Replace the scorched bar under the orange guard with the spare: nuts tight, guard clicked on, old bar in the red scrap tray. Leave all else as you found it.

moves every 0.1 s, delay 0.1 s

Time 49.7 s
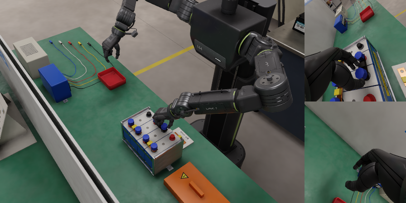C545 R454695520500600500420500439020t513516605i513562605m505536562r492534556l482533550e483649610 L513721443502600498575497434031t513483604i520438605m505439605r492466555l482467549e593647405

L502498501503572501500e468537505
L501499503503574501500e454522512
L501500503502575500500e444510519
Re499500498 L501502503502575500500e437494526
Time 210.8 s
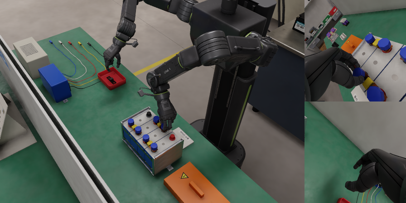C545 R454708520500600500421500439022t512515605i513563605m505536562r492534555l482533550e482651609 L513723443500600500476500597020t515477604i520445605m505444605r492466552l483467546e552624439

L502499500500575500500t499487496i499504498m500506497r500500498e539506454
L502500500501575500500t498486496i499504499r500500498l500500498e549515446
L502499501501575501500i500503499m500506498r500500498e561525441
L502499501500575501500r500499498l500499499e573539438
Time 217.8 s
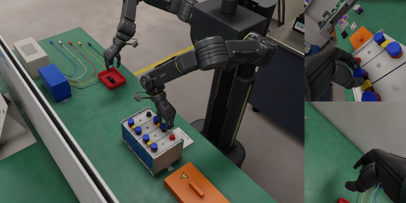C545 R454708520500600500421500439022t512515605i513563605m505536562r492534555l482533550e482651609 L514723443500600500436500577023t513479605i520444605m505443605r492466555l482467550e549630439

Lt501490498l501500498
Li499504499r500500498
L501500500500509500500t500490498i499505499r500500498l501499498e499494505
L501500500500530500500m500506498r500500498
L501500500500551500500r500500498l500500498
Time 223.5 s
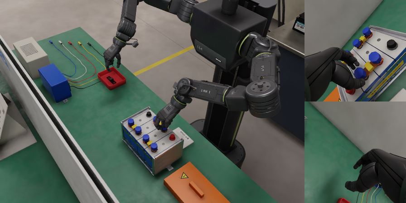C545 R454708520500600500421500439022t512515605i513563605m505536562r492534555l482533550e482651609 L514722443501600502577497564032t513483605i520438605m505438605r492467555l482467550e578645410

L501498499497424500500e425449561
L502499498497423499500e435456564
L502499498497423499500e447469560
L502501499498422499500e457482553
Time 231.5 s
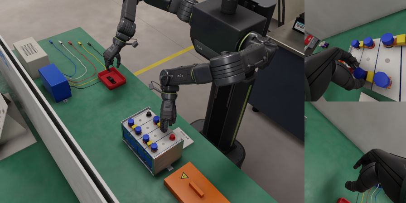C545 R454708520500600500421500439022t512515605i513563605m505536562r492534555l482533550e482650608 L514723443500600502489498599032t513483604i520438605m506438605r492466555l482467550e555631431

L500501501499446500500
L499500502500469500500
L500499501500487500500
hold
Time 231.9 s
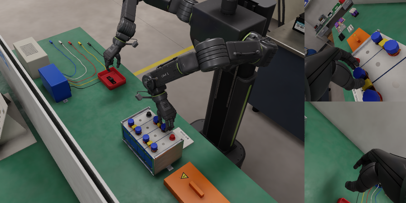C545 R454708520500600500421500439022t512515605i513563605m505536562r492534555l482533550e482650608 L513723443500600500438500578032t513483604i520438605m506438605r492466555l482467550e549630438

hold
hold
Lt500497500i500503500m500503500
Lt500495500i500505500m500505500
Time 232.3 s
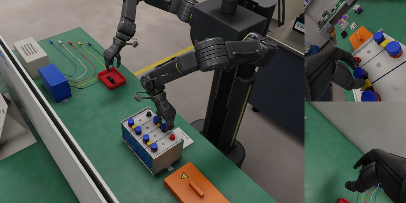C545 R454708520500600500421500439022t512515605i513563605m505536562r492534555l482533550e482650608 L513723443500600500436500577031t513482604i520439605m506439605r492466555l482467550e549630438

Lt500495500i500505500m500505500
Lt500496500i500505500m500505500
Lt500496500i500505500m500501500
Lt500496499i500502499m499502499
Lt501491498i499504499m499505498r500500498l500500499
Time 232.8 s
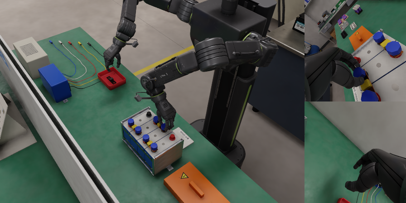C545 R454708520500600500421500439022t512515605i513563605m505536562r492534555l482533550e482650608 L513723443500600500436500577022t513478605i520443605m505443605r492466555l482467550e549630438

Lt501487496i499506498m499507497l500500498
L502500500500504500500t500491497i499505499m500505498r500500497e498496505
L502500500500524500500t500490497i499506498m500506498l501500498e501486508
L502499499500548500500r500500498l501500498
L502499500500567500500t500490498r500500498e518484488
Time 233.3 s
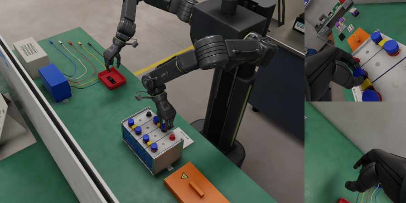C545 R454708520500600500421500439022t512515605i513563605m505536562r492534555l482533550e482650608 L513724443500600500453500588020t513477604i519444605m505444605r492466552l483467547e550627440

L502499500500576500500e531497465
L502500500500580500500t500486496i500505499r500500498l500500498e541507451
L502500500501581500500t500485496i500506499m500506498r500500498e550512446
L502500501501581501500t500484495r500500498l500500498e564526438
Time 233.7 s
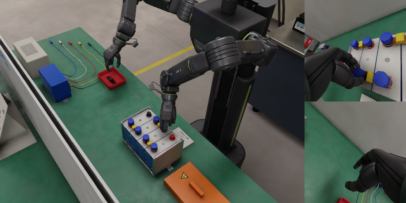C545 R454708520500600500421500439022t512515605i513563605m505536562r492534555l482533550e482650608 L514724443501600501534499594020t513478604i520446605m505445605r492466550l482467545e560627428

L502500501500581501500r500499498e576540436
L502500501500581501500l500499499e584550441
L502500499500580502500t501485496i499506498m500507498e580548455
L502500498500573502500e558529474
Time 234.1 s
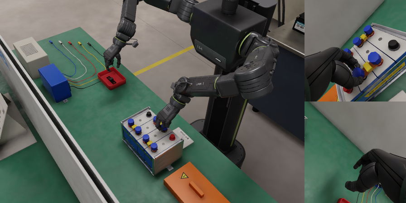C545 R454708519500600500421500439022t512515605i513563605m505536562r492534555l482533550e482650608 L514724444503600501594497534020t512477604i520445605m505443605r492465548l482466544e583639409

L502500499500566502500t502486496r499499499l500499499
L502500500501558502500
L500499498501546502500e483462516
L499499497501535503500m500510497r500499499
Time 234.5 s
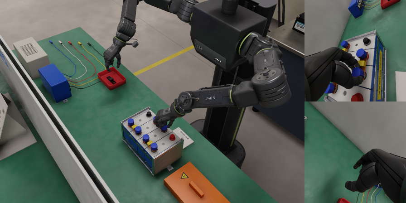C545 R454708519500600500421500439022t512515605i513563605m505536562r492534555l482533550e482650608 L514724444503600500594497466019t511475604i520446604m505442605r491465547l482465543e588634409

L498498497500527503500
L499499498500525502500
L500499498501525501500e517549485
L500499499501525500500e514548488
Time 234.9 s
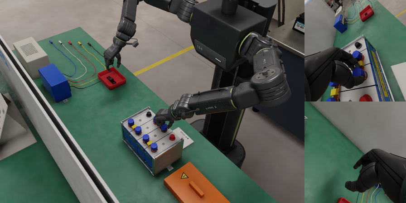C545 R455707520500600500421500439022t512515605i513563605m505536562r492534555l482533550e482651609 L514724444501600499581499441019t515477604i520446605m505444605r492464547l482465543e591641407

L500499498501534500500t497486496m500507498
L500499498501550499500
L500499499502552500500
L500499500503539500500
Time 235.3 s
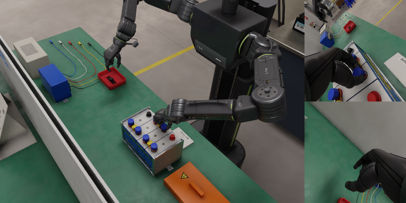C545 R455708520500600500421500439022t512515605i513563605m505536562r492534555l482533550e482650608 L514724443501600498547498412019t516476604i520445605m505444605r492464547l482465543e590655405

Lt495486496
hold
hold
hold
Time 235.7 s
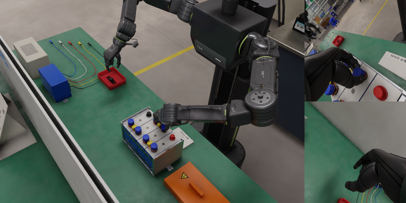C545 R455708519500600500421500439022t512515605i513563605m505536562r492534555l482533550e482650608 L514724443500600500530500405019t514476604i520445605m505444606r492464547l482465543e587657406

L499499500500500500500
hold
L499499500500506500500t497477491i498510497m500512495r500500501
L499499500500518500500t499468485i498515495m499516492e483502505
L499499500500529500500t499468485m499517492
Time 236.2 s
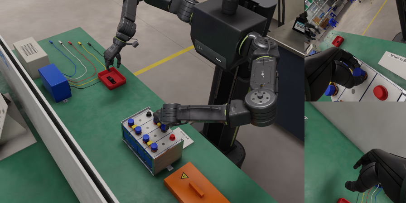C545 R455708520500600500421500439022t512515605i513563605m505536562r492534555l482533550e482650608 L514724443500600500527500404018t514476604i520446605m506444605r492464547l482465543e586658406

L499499500500537500500t499468485i497516495m499518492
L499499500500540499500r500500499e466499513
Re499502499 L499499501500541499500t498468485i497516494e461490517
Re499502498 L499499501500542499500e459482520
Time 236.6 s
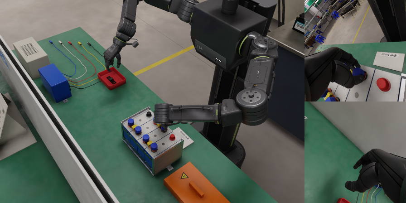C545 R455708520500600500421500439022t512515605i513563605m505536562r492534555l482533550e482651608 L514724443500600499489499401017t515475604i519446605m504445605r492464547l482465543e576658410

L499499501500542500500e456474524
L499499502500542500500e452462532
L499499502500542500500e449453542
L500498500500535499500t494467484m500515492e456457542
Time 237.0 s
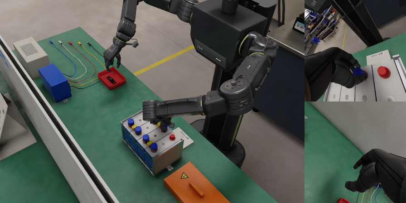C545 R454708519500600500421500439022t512515605i513563605m505536562r492534555l482533550e482651609 L514724443499600500446500416017t518476604i520446605m504446605r492464547l482465543e563647418

L500498500499523499500
hold
Lt489467484
L500499500500502500500
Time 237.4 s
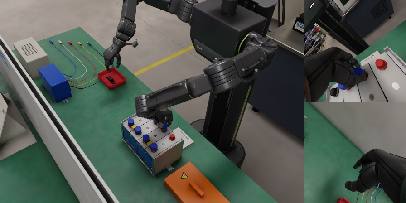C545 R454708520500600500421500439022t512515605i513563605m505536562r492534555l482533550e482651609 L514724443500600500427500432016t520475604i520445605m503447605r492464547l482465543e556640425

hold
Lt488468483m501516492
hold
Lt495484494i499509497m501509496
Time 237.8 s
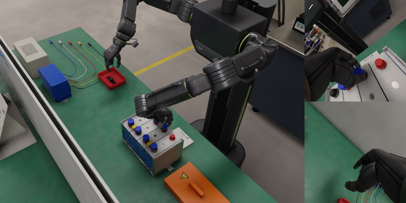C545 R454708520500600500421500439022t512515605i513563605m505536562r492534555l482533550e482651609 L514724443500600500427500432016t519475604i520445605m503446605r492464547l482465543e556640426

L500498501t501500500i500501500m501500500
Lt500501500i500499500m500499500
L501497500t499502500i500499500m500498500
Lt498502500i500498500m500498500
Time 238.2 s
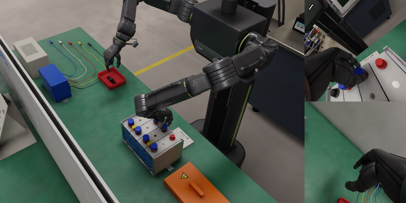C545 R454708520500600500421500439022t512515605i513563605m505536562r492534555l482533550e482651609 L513723443500600500426500432021t521477604i520443606m503444605r492464547l482465543e556640426

L502497500t498502500i500498500m500497500
L502493499500498500500t496509500i500492500m500492500r500500502l500500502
L503484498500494500500t494510500m501492500r500501503l500501503e505489499
L507480489500481500500t495507500i500496500m502494500r500502506l500502505e521491485
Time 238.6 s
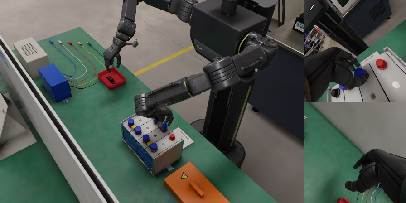C545 R454708520500600500421500439022t512515605i513563605m505536562r492534555l482533550e482651609 L514722443500600500428500431035t517484604i520436606m503438605r492464548l482465544e557639425

L514480475500464500500t496502500r500501504l500501503e545501466
L521485463501449500500r500500503e568517451
L526491454501440501500r500500502l500500501e582525449
L528495450500436500500e589527457
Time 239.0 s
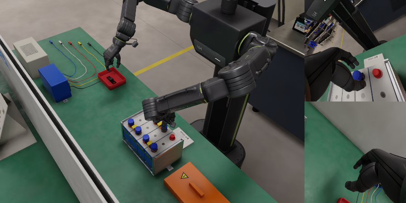C545 R454708520500600500421500439022t512515605i513563605m505536562r492534555l482533550e482651609 L518716434500600500465500406038t513486604i520436606m505435605r492466553l482467547e574641413

L529497450500434500500r500500502l500500501e589528467
L528499450500434500500r500500502l501500502e587526478
L528500450500434500500e582517488
L528504450500434500500
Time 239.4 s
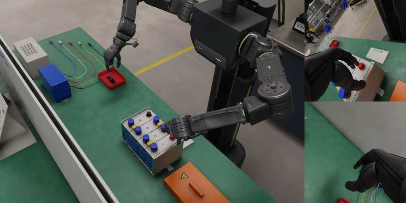C545 R454708520500600500421500439022t512515605i513563605m505536562r492534555l482533550e482651609 L527716418501600499536499407038t513486604i520436606m505435605r492466555l482467549e601648404

L528509451501434501500
L526516453500434501500e561512505
L525522456500434501500e552515507
L524527459500434501500e544517508
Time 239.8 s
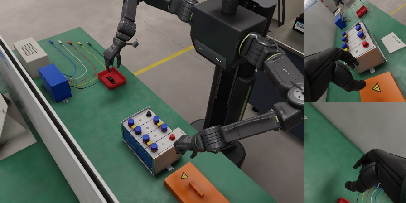C545 R455708520500600500421500439022t512515605i513563605m505536562r492534555l482533550e482651609 L535720402501600500589499454038t513486604i520436606m505435605r492466556l482467550e622652404

Re499496498 L522531461500435501500e534518508
L520534464500436501500
L518536467499437501500
L515536473499444502500
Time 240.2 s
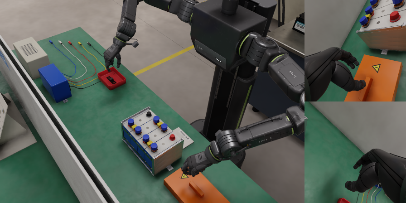C545 R455708520500600500421500439022t512515605i513563605m505536562r492534555l482533550e482651608 L542731390502600501597498522038t513486604i520436606m505435605r492466556l482467550e631657406

L510533480498455502500
L505526488498469502500
L502516494498482501500
hold
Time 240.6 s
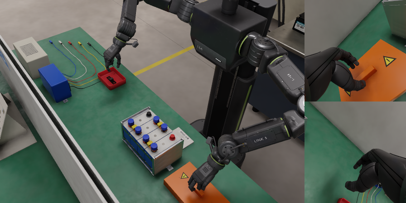C545 R454708519500600500421500439022t512515605i513563605m505536562r492534555l482533550e482650608 L544740385500600501581500559038t513486604i520436606m505435605r492466556l482467550e629661406

hold
hold
hold
hold
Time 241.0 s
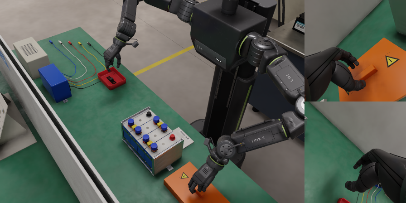C545 R454708520500600500421500439022t512515605i513563605m505536562r492534555l482533550e482650608 L544741384500600500579500562038t513486604i520436606m505435605r492466556l482467550e629661406

L500507501
L499514502500501500500
L499518502500502500500
L499518501
L500515501
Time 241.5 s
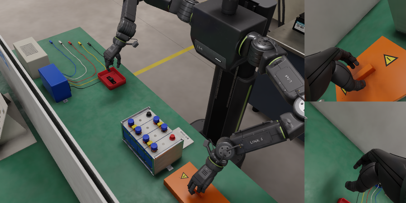C545 R454708520500600500421500439022t512515605i513563605m505536562r492534555l482533550e482650608 L544745385500600500579500561038t513486604i520436606m505435605r492466556l482467550e627663405

L500511501
hold
L501502501500500500500
hold
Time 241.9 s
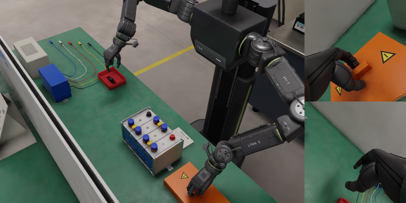C545 R454708519500600500421500439022t512515605i513563605m505536562r492534555l482533550e482650608 L543749385500600500580500560038t513486604i520436606m505435605r492466556l482467550e625664405

hold
Lt500497500i500504500m500503500
Lt500495500i500506500m500505500
Li500506500m500505500
Lt500496500i500506500m500505500
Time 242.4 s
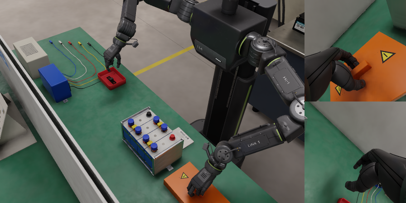C545 R454708520500600500421500439022t512515605i513563605m505536562r492534555l482533550e482650608 L544749385500600500580500560031t513483604i520440606m505439605r492466556l482467550e625664405

Lt500496500i500506500m500505500
Li500507500m500505500
Lt500496500i500507500m500505500
Lt499496500i500507500m500505500
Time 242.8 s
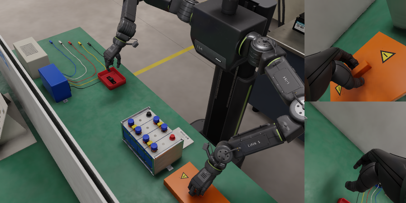C545 R454708519500600500421500439022t512515605i513563605m505536562r492534555l482533550e482650608 L544749385500600500580500560021t513479604i520447606m505444605r492466556l482467550e625664405

Lt499496500i500501499m500505500
Lt500496500m500505500
Lt500501500m500506500
Lt500499500i500501500m500502500
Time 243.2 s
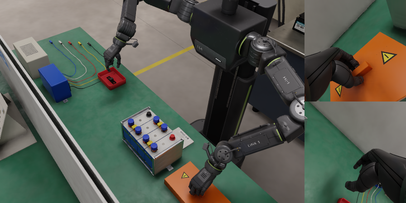C545 R454708520500600500421500439022t512515605i513563605m505536562r492534555l482533550e482650608 L544749385500600500580500560014t513476605i520449605m505450606r492466556l482467550e626664405

Lt502480493i498511497m500509495r500500499
Lt505461480i496520492m499517489r500500497l500500498
L500498501t508452466i495524486m498523483
L500491501t508454467m498523484
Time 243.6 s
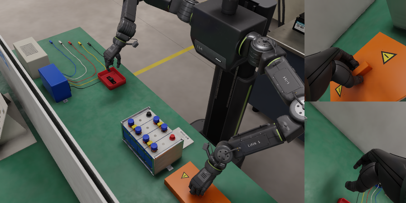C545 R454708519500600500421500439022t512515605i513563605m505536562r492534555l482533550e482650608 L544749385500600500580500560010t513474604i522452605m505452605r492466554l482467549e626664405

L500481501t508453467i492524487m498524484r500500498l501500498
L500467501r500500498
L500454501t508454467i494525486r500500498l500500498
L499443502e516482503
